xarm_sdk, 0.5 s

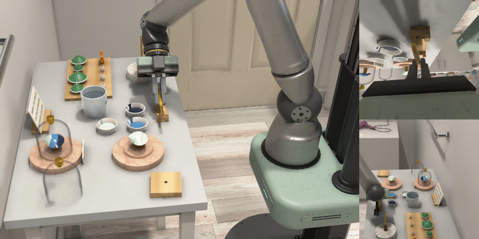R 398 -90 49, 2 74 -68, -100 0 -3, 8. Camera 514 1023 777, -12 -81 -58, -99 14 1
arm.set_servo_cartesian([397.8, -90.4, 49.0, -177.5, 47.3, -87.9])
arm.set_gripper_position(64)

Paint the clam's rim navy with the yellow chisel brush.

arm.set_servo_cartesian([427.4, -104.7, 71.1, -167.8, 33.4, -68.6])
arm.set_gripper_position(0)
